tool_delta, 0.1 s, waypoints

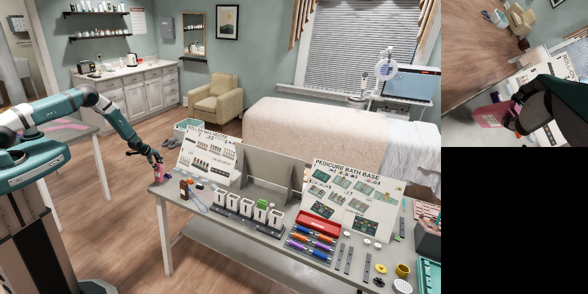R -369 830 1327, 27 96 -9, 32 0 95, 19, tips 15 30 124, 22 64 125, 4 64 126. Base. Camera 958, 1 46 89, 100 -1 0

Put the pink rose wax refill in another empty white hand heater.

R484509477500500499486t501516495i499489497m500493497 B500500500
